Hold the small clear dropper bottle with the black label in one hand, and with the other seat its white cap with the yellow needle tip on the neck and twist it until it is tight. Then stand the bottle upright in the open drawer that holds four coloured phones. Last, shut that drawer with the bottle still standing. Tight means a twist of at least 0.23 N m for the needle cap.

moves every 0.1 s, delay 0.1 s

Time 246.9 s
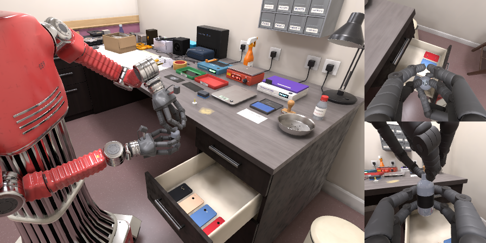C531 R488628431592500540540500408025t518481646i518521646m482520645r482480645e366627361 L492613430549582470448499415008t518514647i518490646m482485647r482517647e425597513

L499490502501500501500
L500484504
L502477511501499502500
L503475522501498503500e507483511
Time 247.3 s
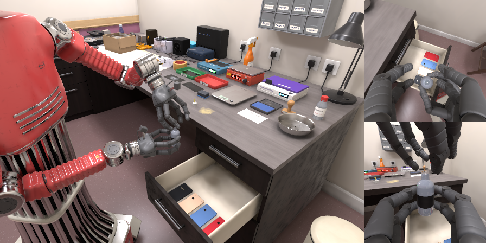C531 R488628431592500540540500408025t518481646i518521646m482520645r482480645e366627361 L492609431548582470448500415051t518533647i518467647m482467647r482533647e427596513

L506481536503495506500e503480518
L508490546505493508500e499480521
L509496552505493510500
R500499500500500499500 L509498553505494510500
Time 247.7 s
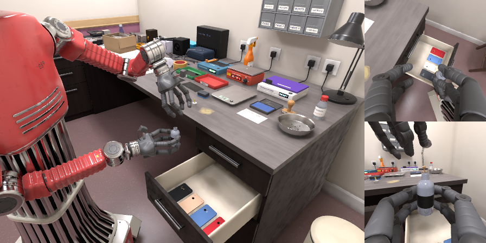C531 R488628431592500540540500408025t518481646i518521646m482520645r482480645e366627361 L494603447543588478455499411051t518534647i518466647m482466647r482534647e429589519

Re501501499 L509499554505494509500
L509500553505493509500
R499498499 L510502552504493509500
L510505552504494510500
